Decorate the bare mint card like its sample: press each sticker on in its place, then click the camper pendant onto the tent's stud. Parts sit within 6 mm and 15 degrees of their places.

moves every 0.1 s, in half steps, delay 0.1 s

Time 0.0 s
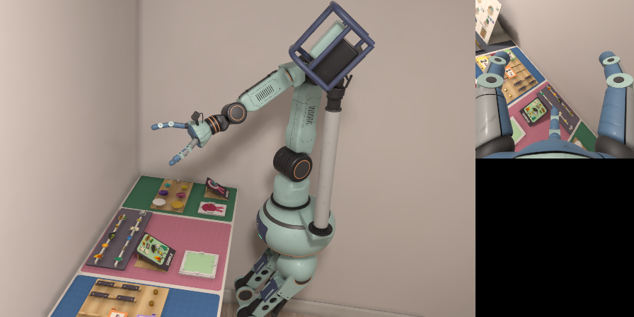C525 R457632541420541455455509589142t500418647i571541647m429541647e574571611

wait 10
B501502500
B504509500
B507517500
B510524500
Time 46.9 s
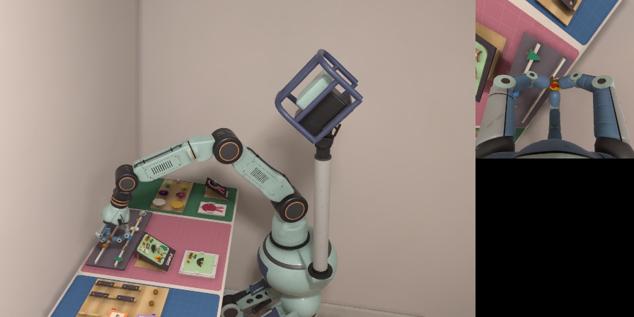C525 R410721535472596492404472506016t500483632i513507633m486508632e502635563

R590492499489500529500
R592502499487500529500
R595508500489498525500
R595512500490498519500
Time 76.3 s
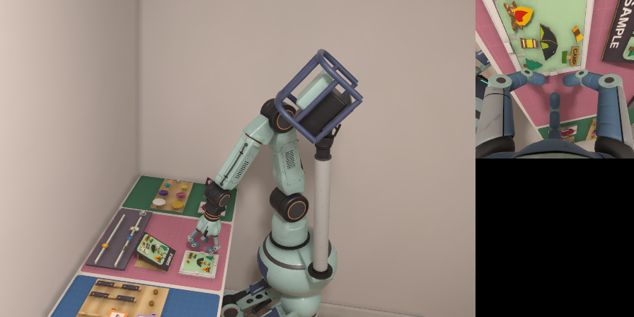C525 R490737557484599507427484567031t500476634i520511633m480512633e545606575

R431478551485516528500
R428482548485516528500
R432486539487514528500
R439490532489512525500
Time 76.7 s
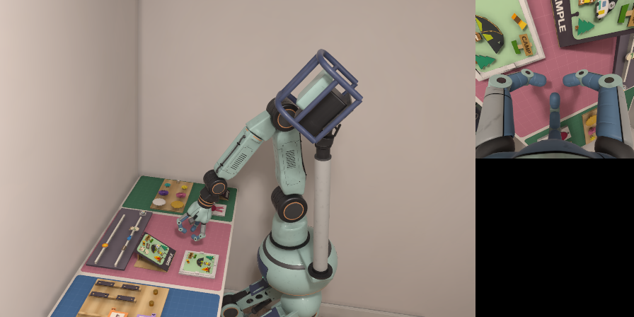C525 R474732568465594498440479577030t500477633i520511633m480512633e549605578

R454494525494510519500
R468496517495508513500
R475498511497504508500
R475498513497504506500
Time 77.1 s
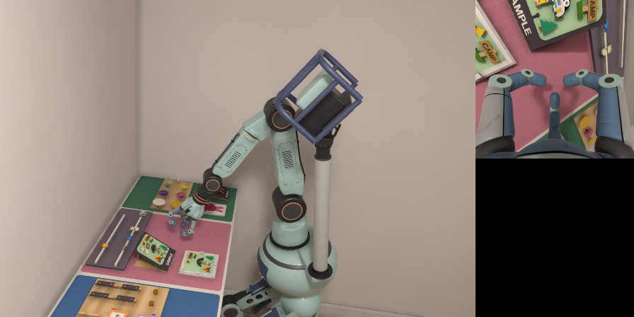C525 R465731572454589497448476582030t500477633i520511633m480512633e546606578

R465498516496506504500
R456498519496508502500
R450498519496510498500
R448498517495510492500
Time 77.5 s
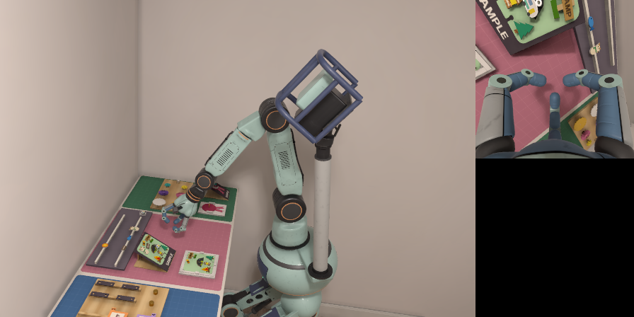C525 R456730575452588498453476585030t500477633i520511633m480512633e542607578

R440496518496512484500
R432498519498514476500
R426500520497514472500
R421502518497516470500
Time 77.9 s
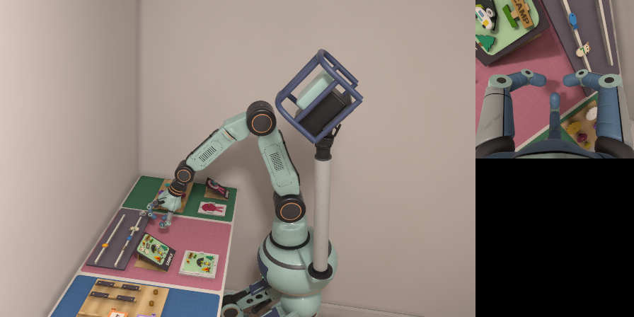C525 R442730579465594499459485590030t500477633i520511633m480512633e531612578

R419506514499516468500
R419512510499516468500
R424522504497514470500
R432530499499514472500
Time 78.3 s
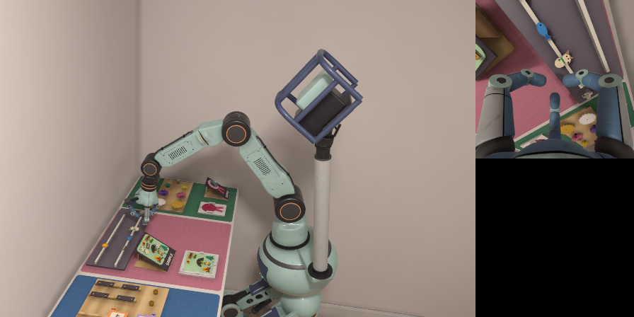C525 R426732582489599500468496595030t500477633i520511633m480512633e511624579

R453534497500510482500
R476534496
R492518497
hold
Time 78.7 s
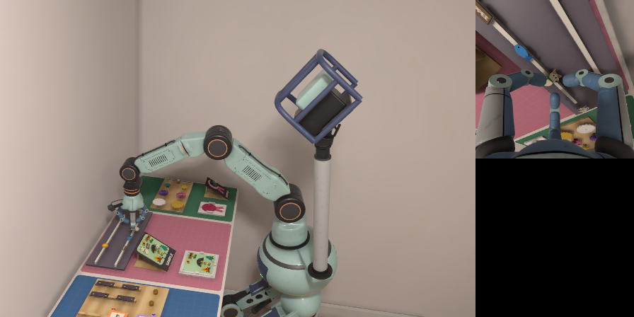C525 R417739582501600500473500596030t500477633i520511633m480512633e496639580

hold
hold
R500510500500502500500
R500520500
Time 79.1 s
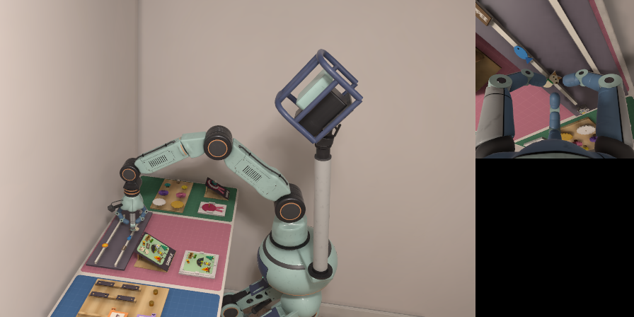C525 R417739581500600500473500596030t500477633i520511633m480512633e496640580

R500522500500502500500
R502516500
R502510500
hold
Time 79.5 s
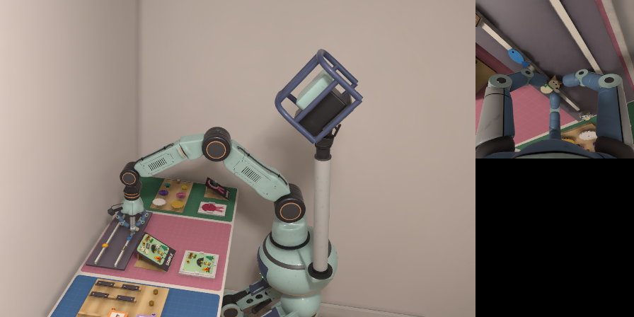C525 R417743581500600500474500597030t500477633i520511633m480512633e495641580

hold
Rt500505500i495498500m505497500
hold
hold
Rt500504500i496497500m505497500
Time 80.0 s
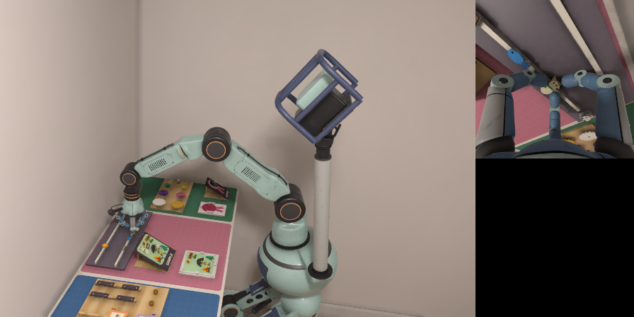C525 R417744581500600500474500597023t500480633i517510633m483510633e495641580

Rt500504500i496497500m500499500
Rt500504499i496497500m500500499
Rt500500499i499499499m502498498
Rt500501498i497498497m504497497
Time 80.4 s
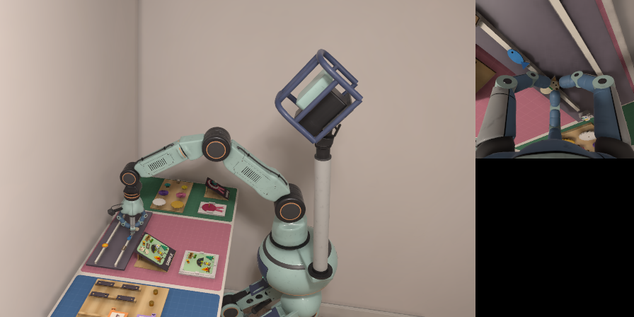C525 R417743581500600500474500597017t500484632i514508633m486509633e495641580

Rt500500499m504497498
Rt500501499
Rm502498500
hold
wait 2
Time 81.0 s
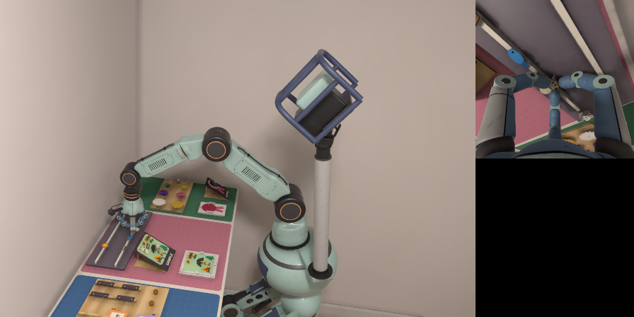C525 R417743581500600500474500597016t500484632i514508632m487508633e495641580

R500500500
R500498500
R500496500
R500488500
